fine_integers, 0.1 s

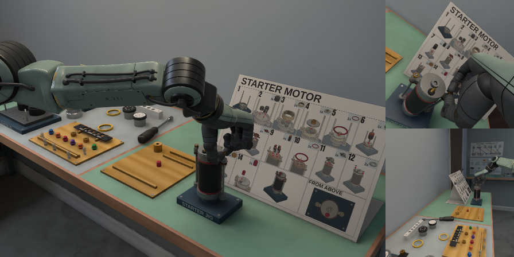R 748 88 144, 6 8 -100, 61 79 10, 0, tips 22 42 129, 25 66 130, 8 53 82, -13 50 73. Base. Camera 764 -689 580, -10 90 -42, 99 11 -1
74795,8797,14408,10041,29395,1452,0,2233,4167,12851,2474,6637,13008,840,5295,8171,-1330,5012,7273,0,0,0

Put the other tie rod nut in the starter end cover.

74803,8796,14246,10042,29394,1451,0,2220,4440,12774,2562,6363,12865,839,5300,8191,-1331,5010,7284,12,-1,-5
